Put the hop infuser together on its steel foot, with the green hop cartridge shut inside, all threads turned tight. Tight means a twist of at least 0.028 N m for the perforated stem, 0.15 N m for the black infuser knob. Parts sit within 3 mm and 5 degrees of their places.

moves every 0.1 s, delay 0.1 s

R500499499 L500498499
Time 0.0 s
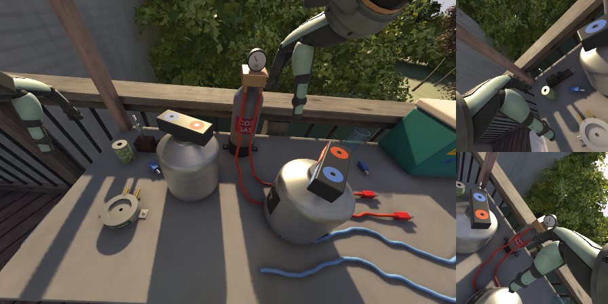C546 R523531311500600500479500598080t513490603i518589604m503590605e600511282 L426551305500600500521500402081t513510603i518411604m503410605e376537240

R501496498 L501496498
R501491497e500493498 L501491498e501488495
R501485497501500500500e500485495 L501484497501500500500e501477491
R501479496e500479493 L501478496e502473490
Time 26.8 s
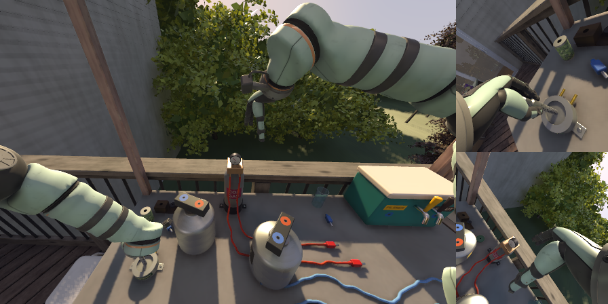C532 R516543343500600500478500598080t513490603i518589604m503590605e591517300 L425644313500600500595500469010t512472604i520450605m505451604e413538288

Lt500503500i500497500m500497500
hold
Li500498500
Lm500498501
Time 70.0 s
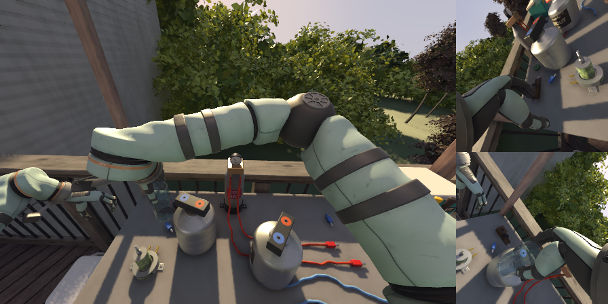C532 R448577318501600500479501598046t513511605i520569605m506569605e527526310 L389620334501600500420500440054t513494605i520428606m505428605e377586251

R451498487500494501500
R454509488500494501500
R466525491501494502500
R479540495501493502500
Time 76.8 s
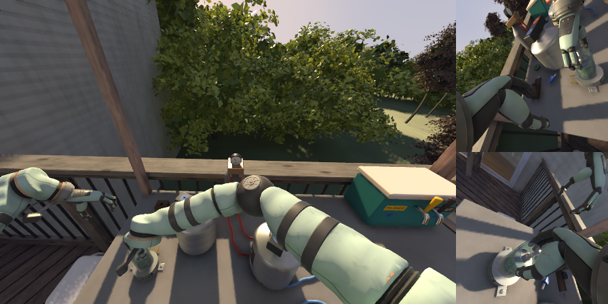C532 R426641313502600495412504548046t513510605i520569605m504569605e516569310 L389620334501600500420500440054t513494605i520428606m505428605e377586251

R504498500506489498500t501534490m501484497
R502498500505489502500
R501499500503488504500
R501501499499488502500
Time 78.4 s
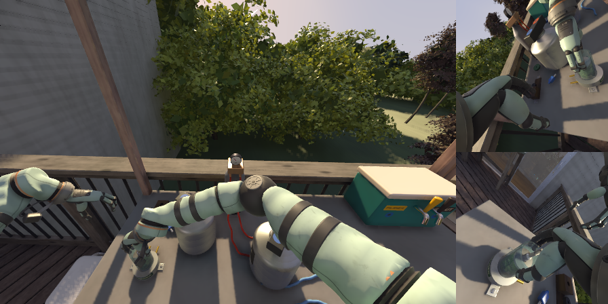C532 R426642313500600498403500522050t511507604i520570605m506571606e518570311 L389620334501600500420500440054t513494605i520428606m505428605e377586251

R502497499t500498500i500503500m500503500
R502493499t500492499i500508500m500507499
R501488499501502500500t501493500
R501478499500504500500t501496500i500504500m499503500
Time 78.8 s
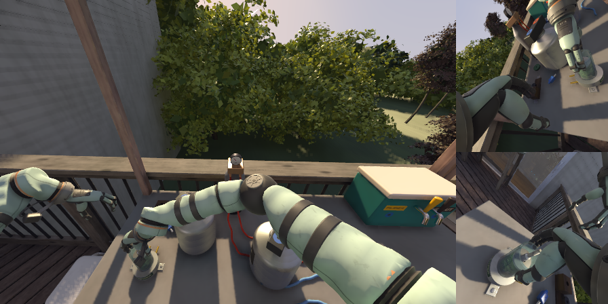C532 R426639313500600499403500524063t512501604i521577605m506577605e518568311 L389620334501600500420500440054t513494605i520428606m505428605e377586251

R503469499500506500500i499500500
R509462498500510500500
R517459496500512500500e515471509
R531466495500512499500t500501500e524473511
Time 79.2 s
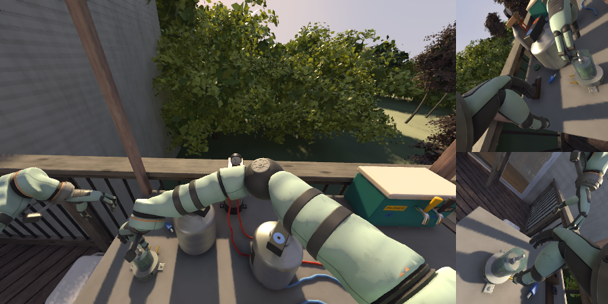C532 R429626313499600499406500534064t512501604i520577605m505577606e520560313 L389620334501600500420500440054t513494605i520428606m505428605e377586251

R543475494500511499500e532476512
R549481493500510500500
R551486493500509500500
R552488495500510499500
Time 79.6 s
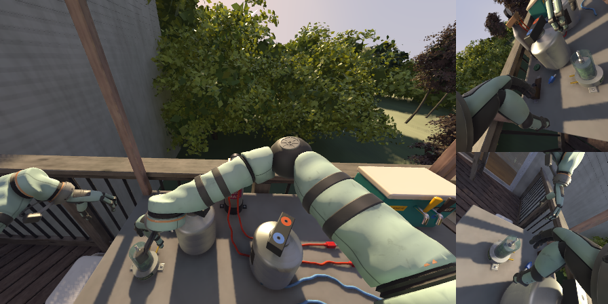C532 R446616311498600499413499549063t512501604i520577605m505577606e534549319 L389620334501600500420500440054t513494605i520428606m505428605e377586251

R552489498500512498500
R552489501500512499500
R552489504499511499500
R552489506499511499500
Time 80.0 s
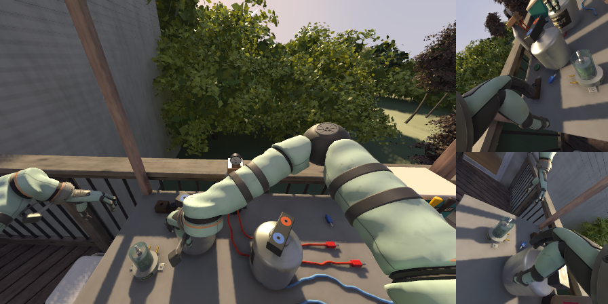C532 R468612311498600500423499563063t512501604i520577605m505577606e551542321 L389620334501600500420500440054t513494605i520428606m505428605e377586251

R552489508500510498500
R551489509500509498500
R550489510500509499500
R550489512500509499500
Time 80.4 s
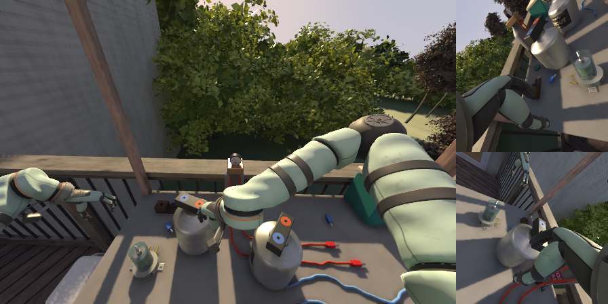C532 R493606316499600500434499575063t512501604i520577605m505577606e576535316 L389620334501600500420500440054t513494605i520428606m505428605e377586251

R549490512500508499500
R542491511500507499500
R534492509500505499500
R524494506500503499500
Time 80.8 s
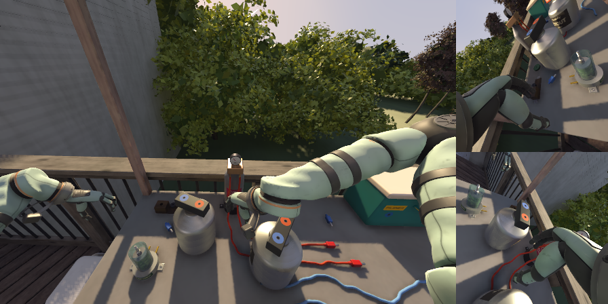C532 R510603321499600500442499582063t512501604i520577605m505577606e594533306 L389620334501600500420500440054t513494605i520428606m505428605e376586251

R514496504500502499500
R506498502
R502499500500501500500
R501499499
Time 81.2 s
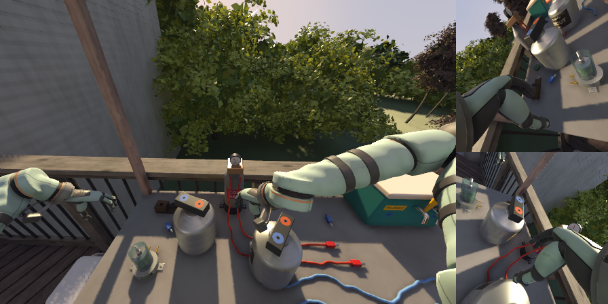C532 R514602322500600500444500583063t512501604i520577605m505577606e598533304 L389620334501600500420500440054t513494605i520428606m505428605e377586251

hold
B500500499
B500502494
B499507483
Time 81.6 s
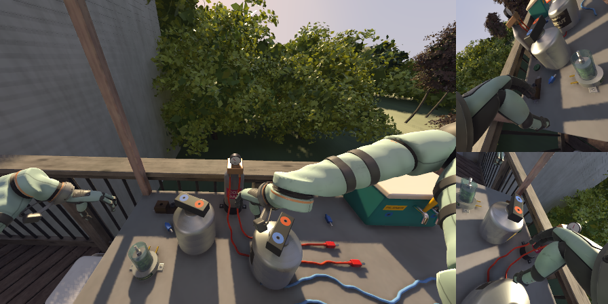C532 R514602322500600500444500583063t512501604i520577605m505577606e598533304 L389620334501600500420500440054t513494605i520428606m505428605e376586251

B499512471
B499516459
B498520449
B497523440
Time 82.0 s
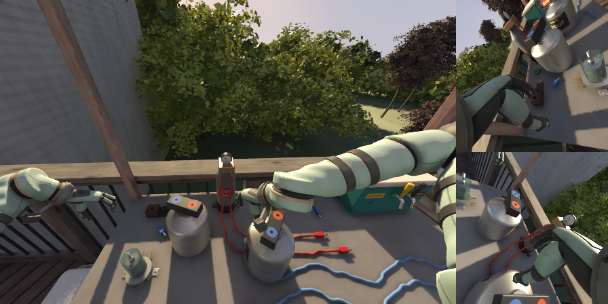C532 R514602322500600500444500583063t512501604i520577605m505577606e598533304 L389620334500600499420500440054t513494605i520428606m505428605e376586251

B498526433
B498528429
B498529425
B498529424
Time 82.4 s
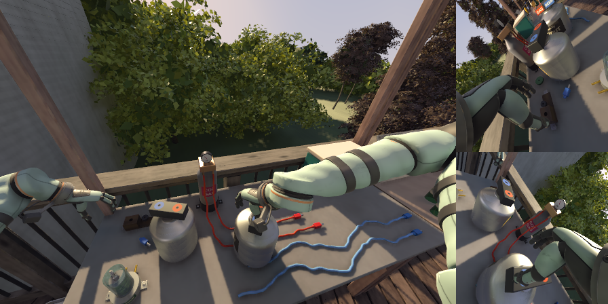C532 R514602322500600500444500583063t512501604i520577605m505577606e598533304 L389620334501600500420500440054t513494605i520428606m505428605e376586251

B498529425
B498528428
B498526433
B498523441
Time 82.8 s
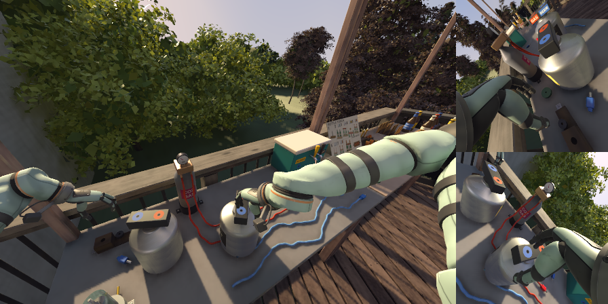C532 R514602322500600500444500583063t512501604i520577605m505577606e597533307 L389620334501600500420500440054t513494605i520428606m505428605e377586249

B498519450
B499516459
B499512470
B499507482
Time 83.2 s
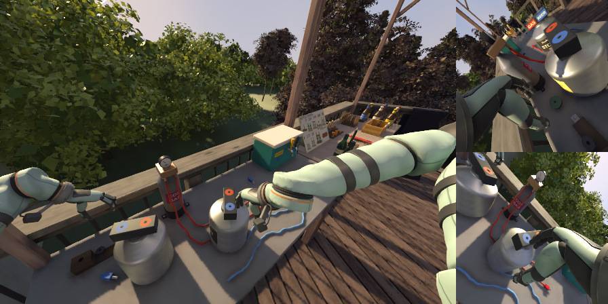C532 R514602322500600500444500583063t512501604i520577605m505577606e599533304 L389620334501600499420500440054t513494605i520428606m505428605e377586251

hold
hold
hold
hold
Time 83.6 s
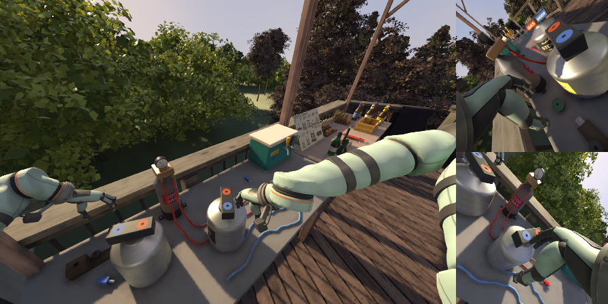C532 R514602322500600500444500583063t512501604i520577605m505577606e598533304 L389620334501600500420500440054t513494605i520428606m505428605e376586251

hold
hold
L502503500t500504500i500496500m500496500
L504508501t500508500i500491500m500491500
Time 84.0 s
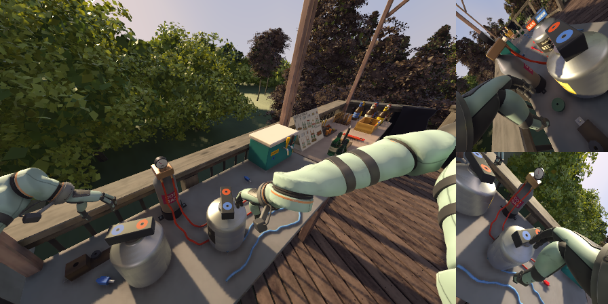C532 R514602322500600500444500583063t512501604i520577605m505577606e598533304 L389621334501600500420500440056t513495605i520427606m505427605e377586251

L507516504
L510525507
L513535509500501500500
L515541510
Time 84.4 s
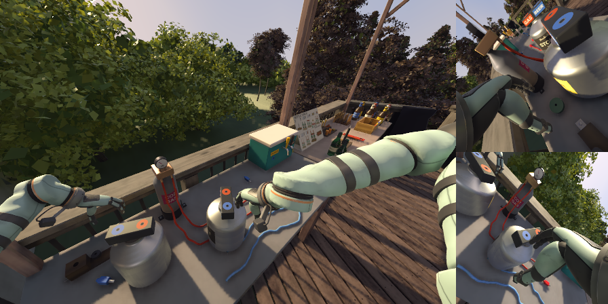C532 R514602322500600500444500583063t512501604i520577605m505577606e598533304 L393632338501600499420500441071t513502605i520419606m505419605e381591254

L516543510
L515542510501501501500
L514536509
L512529507
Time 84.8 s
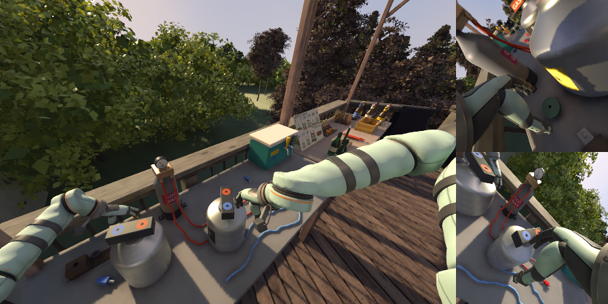C532 R514602322500600500444500583063t512501604i520577605m505577606e598533304 L399651342501600499419500442071t513502605i520419606m505419605e389598260

L508518504500500500500
L504509502
L502504500
L501501499
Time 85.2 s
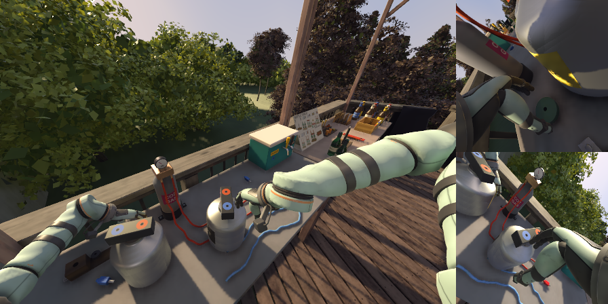C532 R514602322500600500444500583063t512501604i520577605m505577606e598533304 L401657344501600499419500442071t513502605i520419606m505419605e393600262

hold
hold
hold
hold
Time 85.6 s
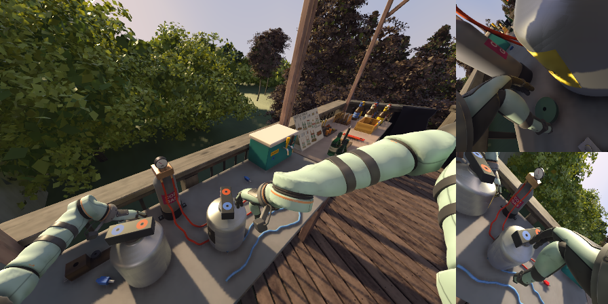C532 R514602322500600500444500583063t512501604i520577605m505577606e598533304 L401657344501600499419500442071t513502605i520419606m505419605e393600262

hold
L500502499
L500507499t500498500i500502500m500503500
L501513500t500495500i500504500m500505500
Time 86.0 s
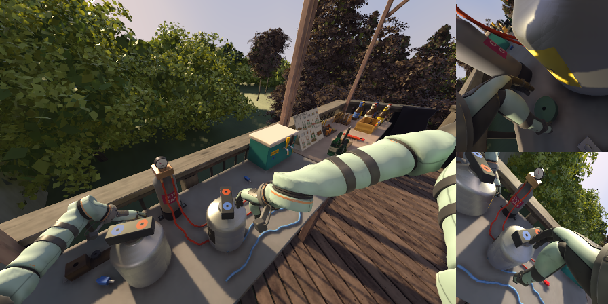C532 R514602322500600500444500583063t512501604i520577605m505577606e598533304 L401659344501600499419500442070t513502605i520419606m505419605e393601263

L501517499m500505500
L501514499t500496500i500504500m500504500
L501508499t500499500i499500500m500501500
L500503499t500494500i499502500m500503500
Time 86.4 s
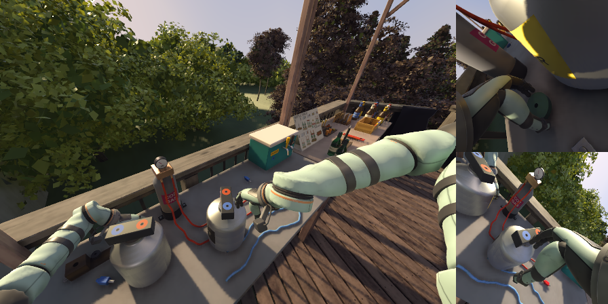C532 R514602322500600500444500583063t512501604i520577605m505577606e598533304 L401666344501600499419500442060t513497605i520424606m505425605e397602265

Lt500496500i500504500m500505500
Lt500491500i500510500m500510500
L501498499t500496500i500510500m500505500
Lt500497500i500504500m500505500
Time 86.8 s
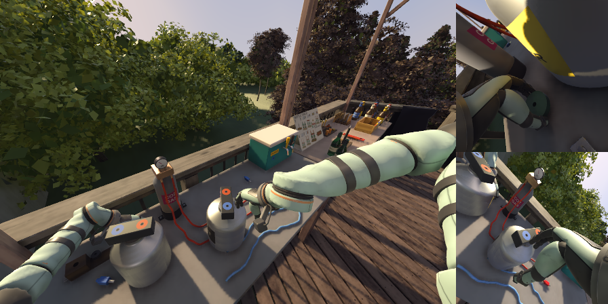C532 R514602322500600500444500583063t512501604i520577605m505577606e598533304 L401666344501600499419500442048t513491605i520431606m505432605e397602265

Lt500498500i500499500m500501500
Lt500493499i500500499m500503499
Lt500489499i500503500m500504499
Lt500489499i500505500m500505499
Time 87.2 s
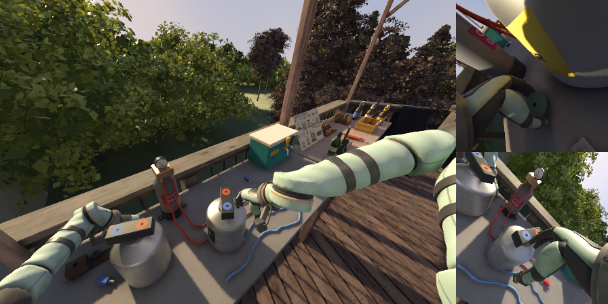C532 R514602322500600500444500583063t512501604i520577605m505577606e598533304 L401666344501600499419500442047t513490604i520430605m505432605e397602265

Lt500489499i499507500m500507499
Lm500508499
Lt501489499
Lm500507499
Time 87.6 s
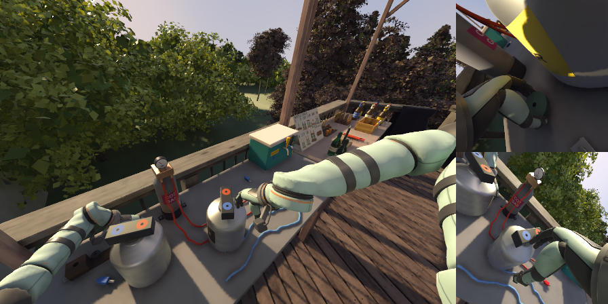C532 R514602322500600500444500583063t512501604i520577605m505577606e598533304 L401666344501600499419500442046t513490604i520432606m505432605e397602265

hold
hold
hold
L501497498
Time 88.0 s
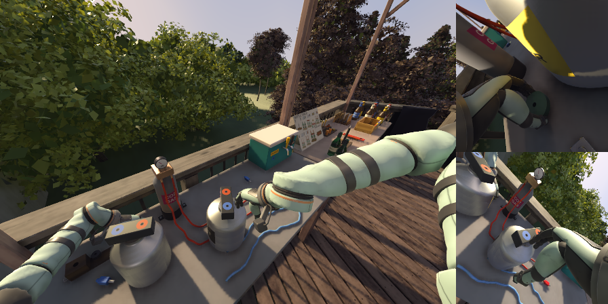C532 R514602322500600500444500583063t512501604i520577605m505577606e598533304 L401666344501600499419500442046t513490605i520432606m505433605e397602265

hold
hold
hold
L501495499
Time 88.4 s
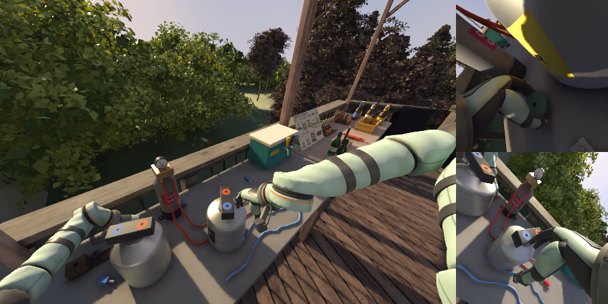C532 R514602322500600500444500583063t512501604i520577605m505577606e598533304 L401666344501600499419500442046t513490605i520432606m505433605e397602265

L501489499
L500481499500498500500
L499473497500497500500
L498464495500496500500e485497487
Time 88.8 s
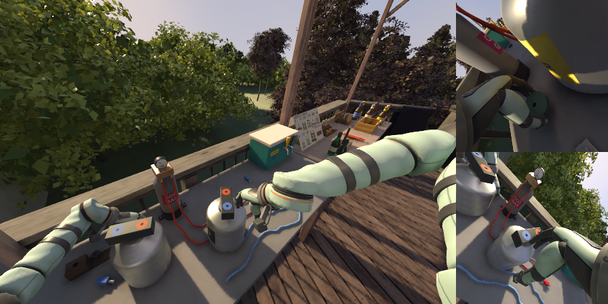C532 R514602322500600500444500583063t512501604i520577605m505577606e598533304 L401659344500600499420500440046t513490605i520432606m505433605e393601262

L498457494500495500500
L497454492500495500500
L495453490500496499500
L494454489500497499500
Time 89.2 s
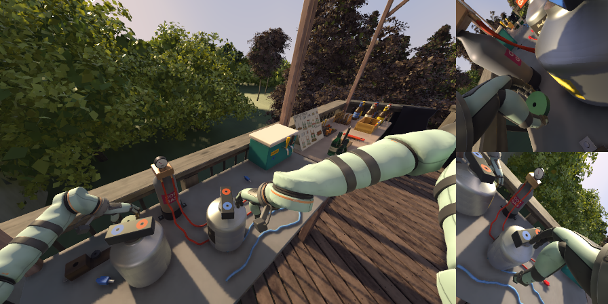C532 R514602322500600500444500583063t512501604i520577605m505577606e598533304 L400642341500600500424500435046t513490605i520432606m505433605e387598257

L494457488500497500500
L495463489500497500500
L496471491500497499500
L497480494
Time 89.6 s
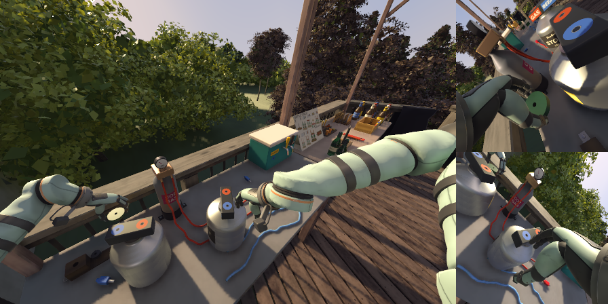C532 R514602322500600500444500583063t512501604i520577605m505577606e598533304 L397624337500600500428500430046t513490605i520432606m505433605e378591251

L499487496500499500500
L500493498
hold
hold
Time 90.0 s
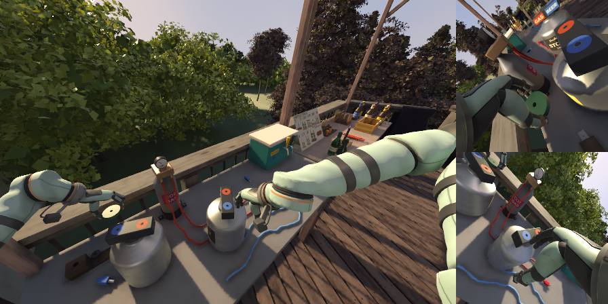C532 R514602322500600500444500583063t512501604i520577605m505577606e598533304 L397620336500600500429500430046t513490605i520432606m505433605e377589250

hold
B499499504
B498495516
L501498498 B495490533
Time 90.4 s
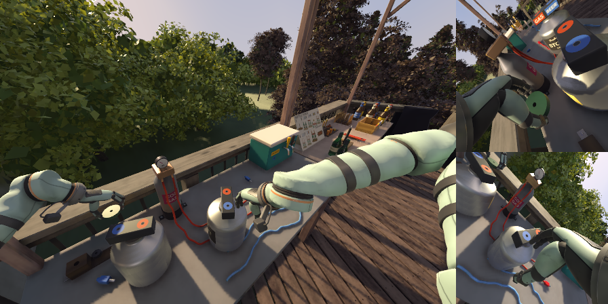C532 R514602322500600500444500583063t512501604i520577605m505577606e599533303 L397621336501600500429500430046t513490605i520432606m505433605e378589250

B493485548
B492482559
B491480564
B491480564
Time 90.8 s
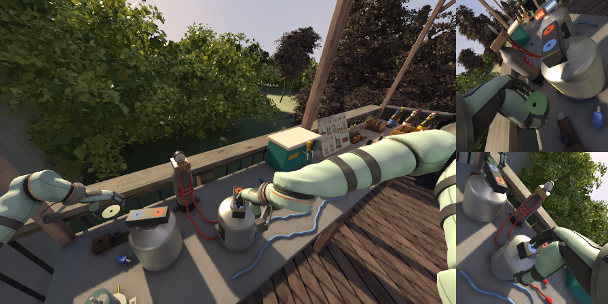C532 R514602322500600500444500583063t512501604i520577605m505577606e598533304 L397620336500600500429500430046t513490605i520432606m505433605e377589250

B492482559
B493485549
B495490534
B497495517
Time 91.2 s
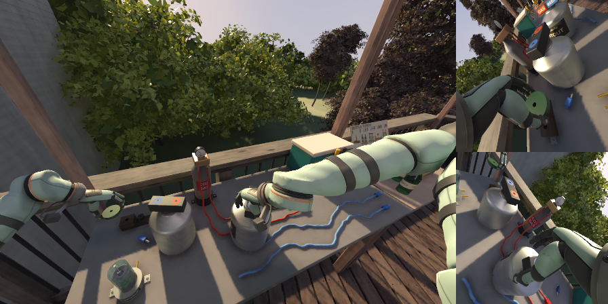C532 R514602322500600500444500583063t512501604i520577605m505577606e597533304 L396620336500600500429500430046t513490605i520432606m505433605e377589250

hold
hold
hold
hold
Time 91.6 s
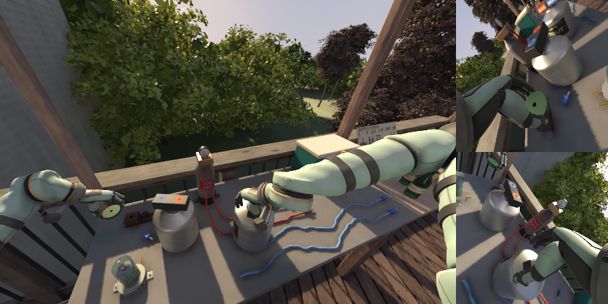C532 R514602322500600500444500583063t512501604i520577605m505577606e598533304 L397621336501600500429500430046t513490605i520432606m505433605e378589250

hold
L502493499
L502488498500501500500
L504482493500503500500
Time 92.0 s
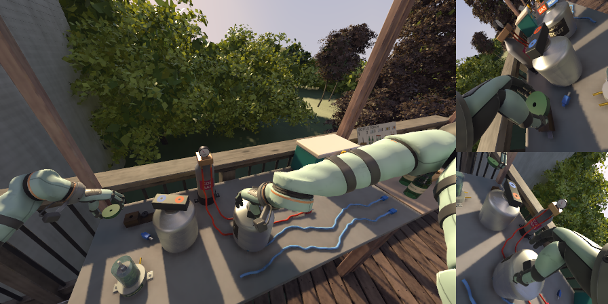C532 R514602322500600500444500583063t512501604i520577605m505577606e598533304 L397618336500600500428500430046t513490605i520432606m505433605e377588250

L509478486500504500500
L517482474500504500500
L524490463500504500500
L527498458500504500500
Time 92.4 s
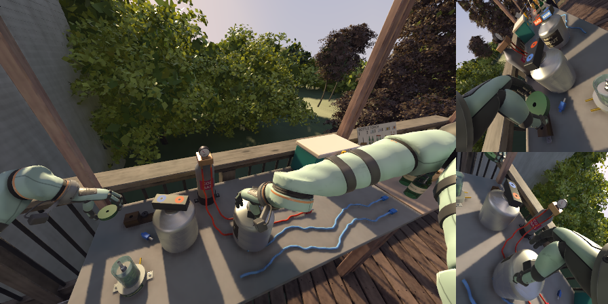C532 R514602322500600500444500583063t512501604i520577605m505577606e598533303 L404612325500600500424500435046t513490605i520432606m505433605e373587242

L527505458500504499500
L526513460499504499500t499488499
L524519463499504499500
L519522471499504499500
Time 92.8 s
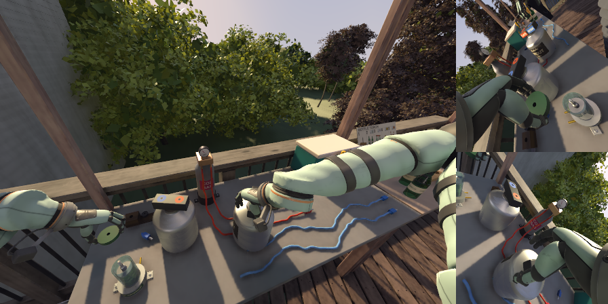C532 R514602322500600500444500583063t512501604i520577605m505577606e598533304 L414616310500600500421500438046t513490605i520432606m505433605e372590233

L514521479499504500500e505515485
L509515487e504512491
L505508493500501500500e502506495
L503503496
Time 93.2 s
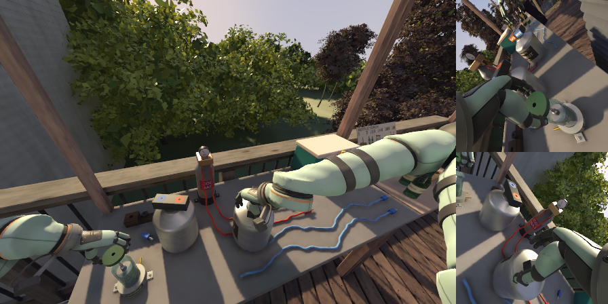C532 R514602322500600500444500583063t512501604i520577605m505577606e598533304 L419624302500600500419500442046t512490605i520432606m505433605e373596225

L502501498
Lt502488499i500505499
hold
hold
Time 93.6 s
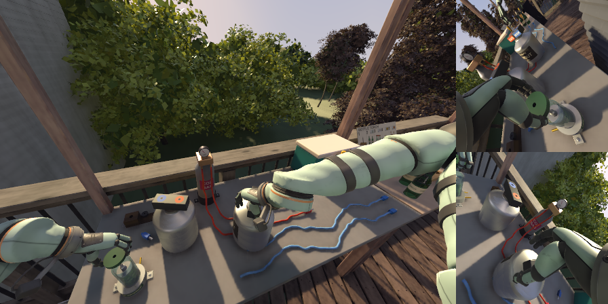C532 R514602322500600500444500583063t512501604i520577605m505577606e598533304 L419625302500600500419500442046t513490605i520432605m505433605e373596224

hold
hold
hold
hold
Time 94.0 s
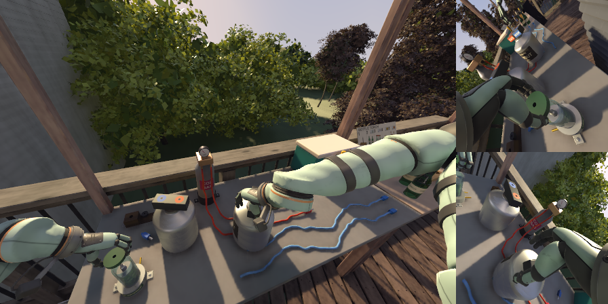C532 R514602322500600500444500583063t512501604i520577605m505577606e598533304 L419625302500600500419500442046t513490605i520432605m505433605e373596224

L500502498
L500505498501500501500
L500506499
L501507499501500501500
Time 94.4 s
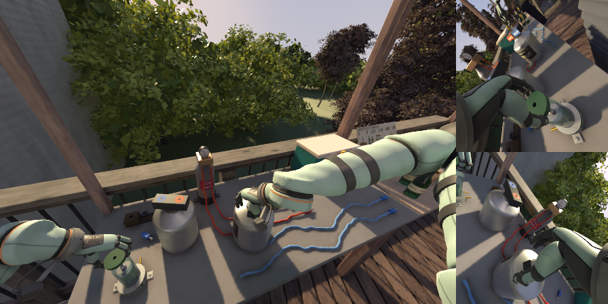C532 R514602322500600500444500583063t512501604i520577605m505577606e598533304 L419627302499600501419500442046t513490605i520432605m505433605e374597224

L501509499
L501509499
L500508499
L500507499500499500500
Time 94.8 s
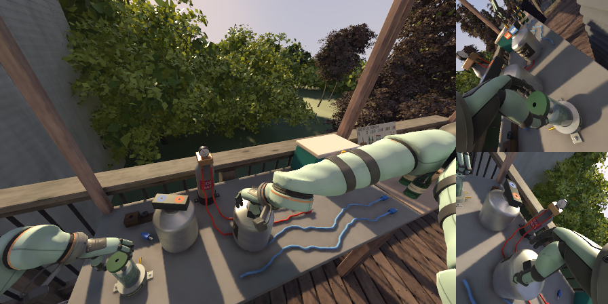C532 R514602322500600500444500583063t512501604i520577605m505577606e598533304 L419632302499600501418500442046t513490605i520432605m505433605e375599223

L501505499500494500500
L501503499500487500500
L500503499500484500500
L501502499500484500500
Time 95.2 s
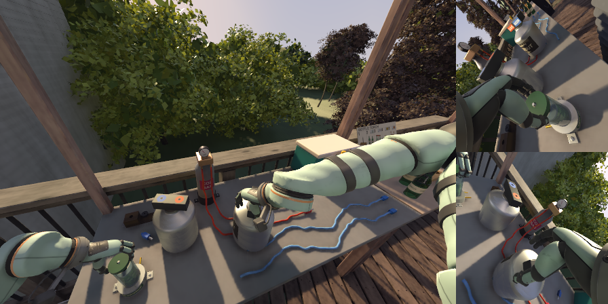C532 R514602322500600500444500583063t512501604i520577605m505577606e598533304 L419634302499600501427500432046t513490605i520432605m505433605e376601221

L501502499500484500500
L500503499501484500500
L500503499501484501500
L501502499500485501500
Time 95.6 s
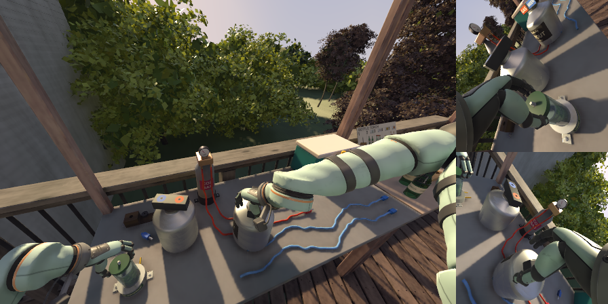C532 R514602322500600500444500583063t512501604i520577605m505577606e598533304 L419636302499600501448500414046t513490605i520432605m505433605e379606217

L501501499500491500500
hold
hold
Lt500491499i499504500m500505499
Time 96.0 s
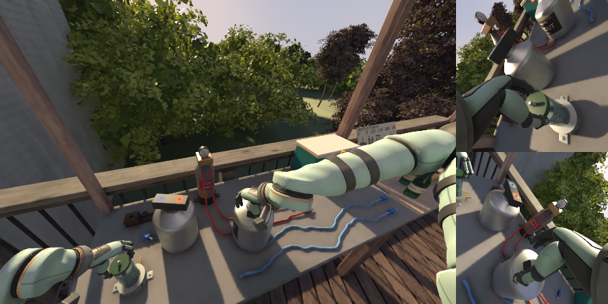C532 R514602322500600500444500583063t512501604i520577605m505577606e598533304 L419636302499600501455500410045t513490605i520432605m505433605e380607216

L500499499t500497500i500501500m500502500
L500498499t500501500i500499500m500499500
L500497499t500501500i500499500m500499500
L500493499t500502500i500498500m500498500
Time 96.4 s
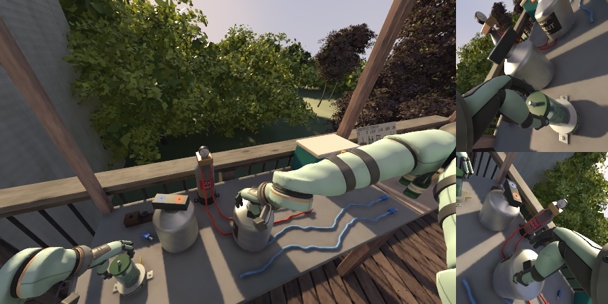C532 R514602322500600500444500583063t512501604i520577605m505577606e598533304 L419636302499600501455500411049t513492605i520431605m505431605e380607216

L501488499500498500500t500502500i500497500m500498500
L501479500500496500500t500505500i500495500m500494500
L498473503500494500500t500506500i500493500m500492500
L490480515500491500500
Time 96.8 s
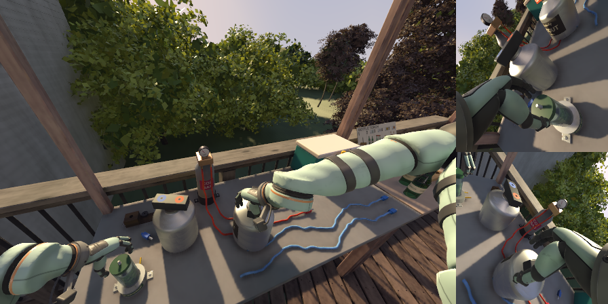C532 R514602322500600500444500583063t512501604i520577605m505577606e598533304 L419628303499600501460500408059t513496605i521425605m506426606e378604219

L481492529500489499500t500497500i499504500m500504500
L476505536500489499500m500505500
L476515538500490500500m500505500
L479520539500490500500t499496500i500504500m500504500
